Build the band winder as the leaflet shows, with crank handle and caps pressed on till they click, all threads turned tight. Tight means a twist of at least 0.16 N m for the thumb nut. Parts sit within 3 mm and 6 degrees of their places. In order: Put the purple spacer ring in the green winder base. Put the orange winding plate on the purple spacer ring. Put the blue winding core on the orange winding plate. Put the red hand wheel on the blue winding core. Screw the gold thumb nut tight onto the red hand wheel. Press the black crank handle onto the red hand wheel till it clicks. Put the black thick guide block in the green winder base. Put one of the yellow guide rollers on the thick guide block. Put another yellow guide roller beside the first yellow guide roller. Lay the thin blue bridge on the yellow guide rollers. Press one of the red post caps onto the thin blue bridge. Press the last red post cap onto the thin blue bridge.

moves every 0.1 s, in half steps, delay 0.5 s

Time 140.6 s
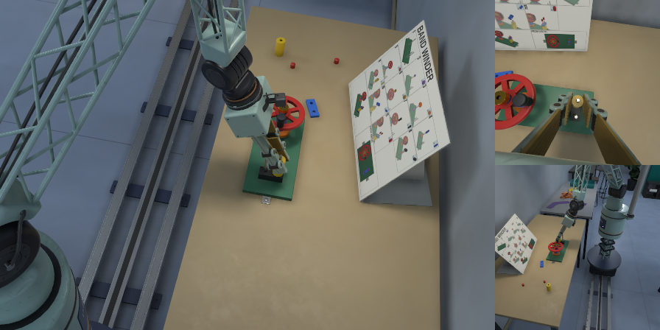C554 R540812482542590493482500402026e481623464

hold
hold
hold
hold
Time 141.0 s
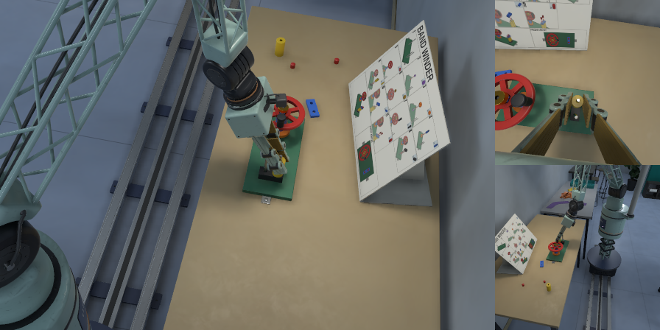C554 R540812482542590493482500402026e481623464

R500484500500500500514
R500468500
R499454498
R500448500
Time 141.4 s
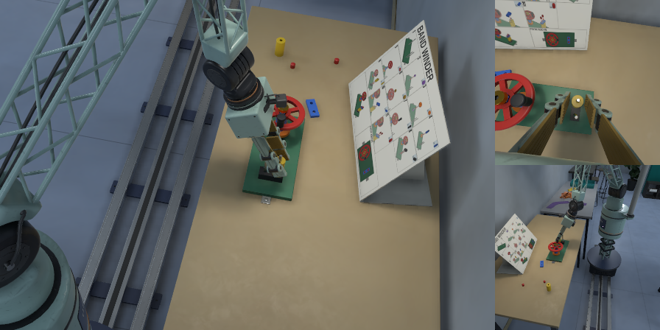C554 R540813482542590493482500402040e481623464

R499440507498496496500
R499436521498490492500
R499438547497486488500
R499444572497484486500
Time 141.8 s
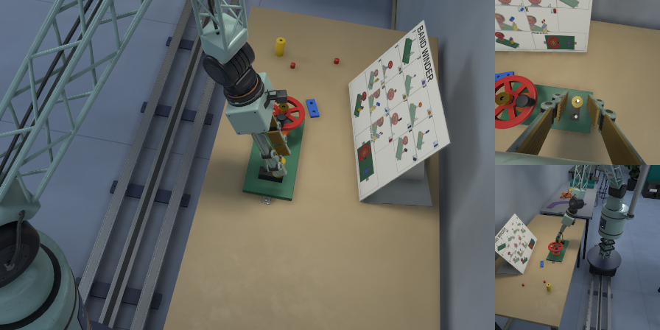C554 R540807482542590493482500402054e478619460

R497462595497484486500
R498476606499484485500
R498490610499484485500
R499496612501482484500
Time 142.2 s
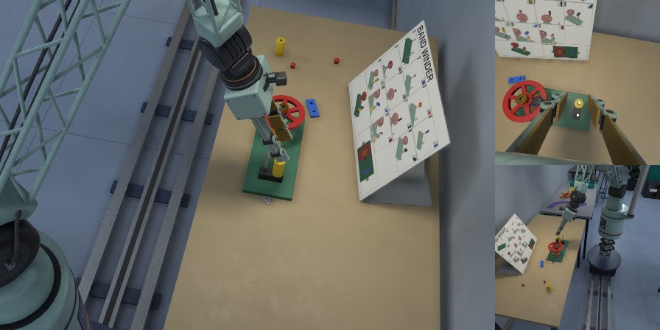C554 R540793486547588495489500401054e469611456

R499500612503480483500
R498502610505480482500
R496506611506480484500
R498510610506480484500
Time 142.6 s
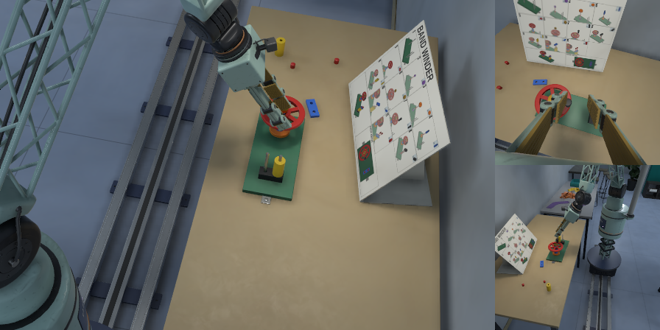C554 R539787508556583499500499400054e461612464

R497518608506480484500
R497524608506480484500
R498534606506480484500
R497538604508480485500
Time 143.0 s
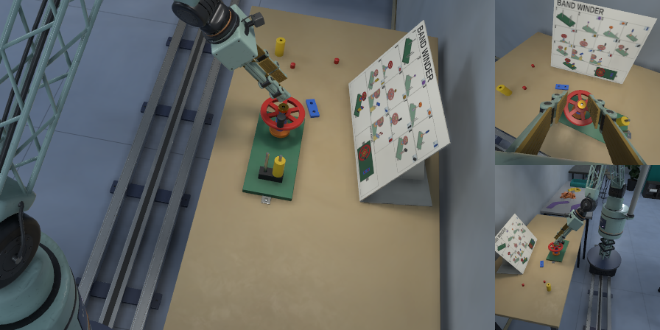C554 R538788531564576507513499401054e456619476

R497540604508480485500
R497540604508480485500
R497540604510480484500
R496540602510480484500
